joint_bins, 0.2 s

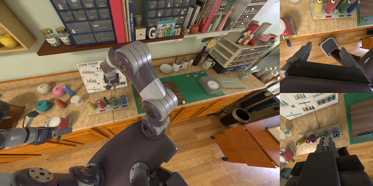R joints -5 5 34 94 -6 34 40, 473 -167 272, 23 -4 -97, -50 -86 -8, 17. L joints 25 11 8 126 37 45 83, 360 223 278, 13 -41 -90, -69 -69 22, 94. Torso joints 878. Base. Head -38 56. Camera -2 -44 827, 44 -35 -83, -62 -79 0

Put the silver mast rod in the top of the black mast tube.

101 137 122 114 108 142 160 0 128 128 128 128 128 128 128 255 128 128 128 128 128 128
